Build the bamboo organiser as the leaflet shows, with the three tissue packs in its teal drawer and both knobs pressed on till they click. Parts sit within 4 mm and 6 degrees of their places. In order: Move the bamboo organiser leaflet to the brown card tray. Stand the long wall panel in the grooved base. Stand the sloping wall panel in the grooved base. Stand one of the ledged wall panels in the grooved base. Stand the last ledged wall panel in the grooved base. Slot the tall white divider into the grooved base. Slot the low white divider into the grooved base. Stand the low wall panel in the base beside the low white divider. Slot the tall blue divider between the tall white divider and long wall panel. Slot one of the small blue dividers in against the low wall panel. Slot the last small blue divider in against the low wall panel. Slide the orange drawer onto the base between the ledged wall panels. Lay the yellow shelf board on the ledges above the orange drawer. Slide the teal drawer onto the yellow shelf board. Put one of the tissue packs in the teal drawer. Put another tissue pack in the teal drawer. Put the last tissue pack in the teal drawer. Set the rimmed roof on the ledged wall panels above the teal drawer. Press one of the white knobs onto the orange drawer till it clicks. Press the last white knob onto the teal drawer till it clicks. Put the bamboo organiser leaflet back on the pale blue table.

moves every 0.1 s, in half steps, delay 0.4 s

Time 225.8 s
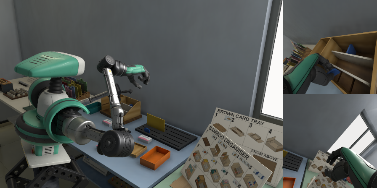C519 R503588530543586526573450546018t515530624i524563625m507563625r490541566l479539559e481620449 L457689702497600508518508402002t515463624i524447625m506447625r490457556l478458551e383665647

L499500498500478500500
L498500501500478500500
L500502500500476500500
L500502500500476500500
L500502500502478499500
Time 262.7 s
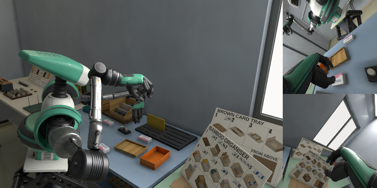C519 R505588486549586513583450524018t515530624i524563625m507563625r490541566l479539559e461620415 L499682627515593467535526590026t514473625i524433626m506432625r490460566l478461559e426650640

B516485437
B517485434
B516487437
B513489448
B509493464
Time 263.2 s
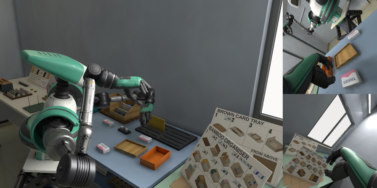C519 R503588473550586507585450515018t515530624i524563625m507563625r490541566l479539559e452620405 L513683613512593465545527585026t514473625i524433626m506432625r490460566l478461559e442650633

B504497483
hold
hold
hold
hold
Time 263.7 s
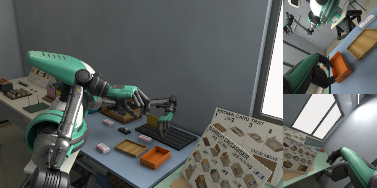C519 R500588446550586498586450498018t515530624i524563625m507563625r490541566l479539559e437620391 L537683582504593464561526575026t514473625i524433626m506432625r490460566l478461559e471650617

hold
hold
hold
L498506495
L497516488
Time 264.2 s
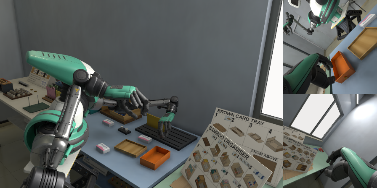C519 R499588446550586498586450497018t515530624i524563625m507563625r490541566l479539559e436620391 L537682581504593463561526574026t514473625i524433626m506432625r490460566l478461559e472650616

L495532482500502500500
L496542480
L496546485
L497544492
L499532497
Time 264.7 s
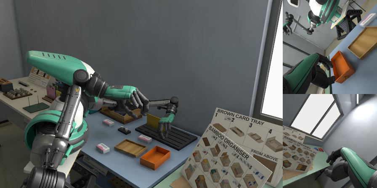C519 R499588446550586498586450497018t515530624i524563625m507563625r490541566l479539559e436620391 L537684580504593463561526575026t514473625i524433626m506432625r490460566l478461559e471650616

L499520497
L500508500500502500500
L500502500
hold
hold
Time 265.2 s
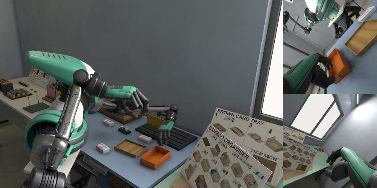C519 R499588446550586498586450497018t515530624i524563625m507563625r490541566l479539559e436620391 L536694577504593463562526574026t514473625i524433626m506432625r490460566l478461559e471654614

hold
L500510500498500499500
L500524500
L502538501
L502540501498502499500
L500534500
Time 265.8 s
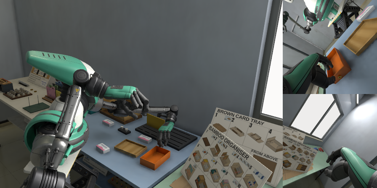C519 R499588446550586498586450497018t515530624i524563625m507563625r490541566l479539559e436620391 L536695577504593463563527573026t514473625i524433626m506432625r490460566l478461559e471654613

L500522500
L500510500
hold
hold
hold
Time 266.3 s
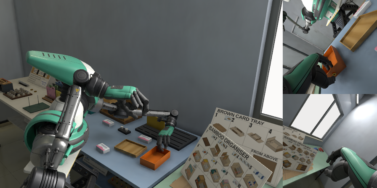C519 R499588446550586498586450497018t515530624i524563625m507563625r490541566l479539559e436620391 L536703577504592462563528572026t514473625i524433626m506432625r490460566l478461559e472656611

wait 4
Lt501494500i500507500m500505500
hold
Lt500494500i500507499m500505500
Lt500495500i500507499m500505500
Lt500495500i500506500m500505500
Lt500495500i499505500m500505500
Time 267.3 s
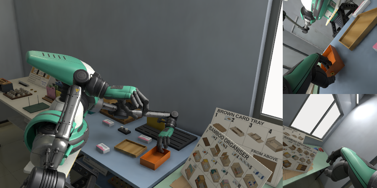C519 R499588446550586498586450497018t515530624i524563625m507563625r490541566l479539559e436620391 L536705577504592462563527572020t515470625i524436626m506435625r490460566l478461559e472657610

Lt500500499i499500500m500505500
Lt500501499m500505500
Lt500497499i500503499m500500499
Lt501489497i499506498m500502498r500500499l501500499
Lt502482495i499509497m500505497r500500497l501500497
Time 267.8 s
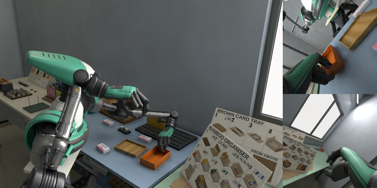C519 R499588446550586498586450497018t515530624i524563625m507563625r490541566l479539559e436620391 L536705577504592462563527572006t515464625i524444626m506443625r490460566l478461559e472657610

Lt502480493i498510496m499508496
L501498498r500500497l501500497
Li497511496r500500497l501499497
L500496500m500509496
L500492500r500500497l500500498
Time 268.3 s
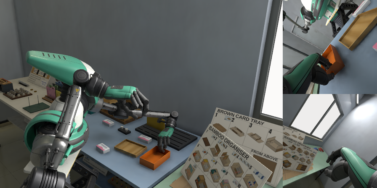C519 R499588446550586498586450497018t515530624i524563625m507563625r490541566l479539559e436620391 L536705577504592462563527572003t516462624i524445625m507444625r490460564l479461557e472657610

L500488500i498510496l500500498
L500482500r500499497
L499472502
L499464502r500499498l500499499
L497458501
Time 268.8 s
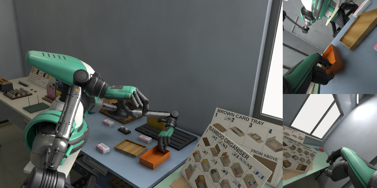C519 R499588446550586498586450497018t515530624i524563625m507563625r490541566l479539559e436620391 L537704577504592462563527572003t515462624i524445626m506444625r490460560l479460554e472657610

L498456499
L500456500r499499499l500499499
L500462500e501484512
L500470500e500486511
L498478499e499492506
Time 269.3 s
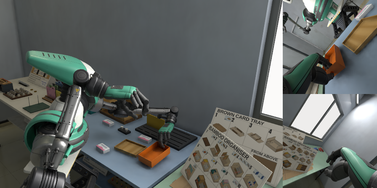C519 R499588446550586498586450497018t515530624i524563625m507563625r490541566l479539559e436620391 L536696577504592462563527573003t514462624i524445625m507443626r490459557l479459552e471655612

L500486500
Lt504483494m499510494r500499499
hold
hold
B499500503
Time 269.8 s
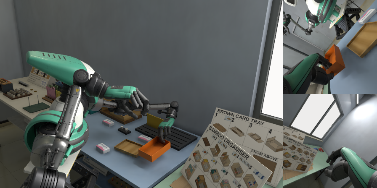C519 R500588446550586498586450497018t515530624i524563625m507563625r490541566l479539559e436620391 L537688577504592462563527573003t514462624i524445625m507443626r490458556l478459551e471652615

B496502514
B491505531
B485507547
B481508560
B478509569
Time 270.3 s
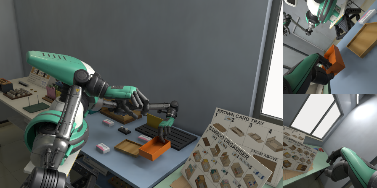C519 R500588446550586498586450498018t515530624i524563625m507563625r490541566l479539559e436620391 L536688577504592462563527573003t515462624i524445625m507443625r490457556l478459551e471652615

B477510575
B477510575
B478510572
B481509563
B484507552
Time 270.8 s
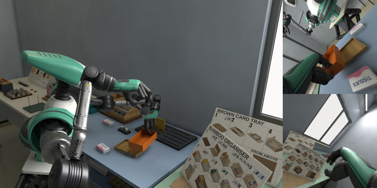C519 R503588470550586508585450514018t515530624i524563625m507563625r490541566l479539559e449620402 L513688606511592463548527583003t515462624i524445625m507443625r490457556l478459551e446652628

B489505536
B494503520
B499503511
B502506518
Lt505483494i497511496 B505512533
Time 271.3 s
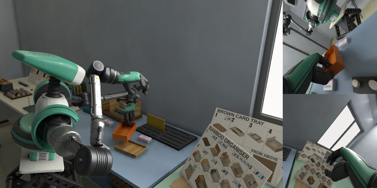C519 R500588497547586518580450532018t515530624i524563625m507563625r490541566l479539559e465620420 L481688632519592467529527592003t515462624i524445625m507443625r490457556l478459551e409652640

B507517549
B508522560
B508525569
B508527574
B508527576
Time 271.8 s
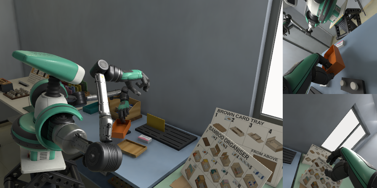C519 R502588509545586523577450539018t515530624i524563625m507563625r490541566l479539559e471620429 L471688643522593469521527594003t515462624i523445626m507443625r490457556l478459551e398652644

B509526572
B508522563
B507518551
B505513537
B503508521
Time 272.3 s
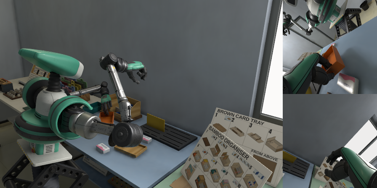C519 R499588553538586533565450557018t515530624i524563625m507563625r490541566l479539559e489620466 L437688675529592475497527596003t516462624i523445626m507444625r490457556l478459551e367652657

hold
hold
hold
hold
hold
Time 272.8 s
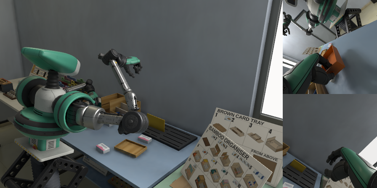C519 R493588577534586537557450565018t515530624i524563625m507563625r490541566l479539559e496620492 L415688688532592479484527595003t516462624i523445626m507444625r490457556l478459551e345652661

L498500501500500500500
hold
hold
hold
hold
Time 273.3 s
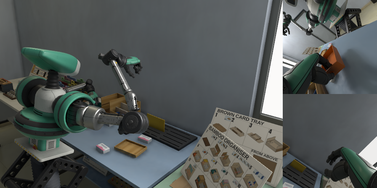C519 R493588577534586538557450565018t515530624i524563625m507563625r490541566l479539559e496620492 L415688688532592479484527595003t516462624i523445626m507444625r490457556l478459551e345652661

L500490500t503483494i498512495m499509496
L500478500
L500462500
L499452498e492480508
L499440498501498502500e487470512
L498436499502494506500e486470510
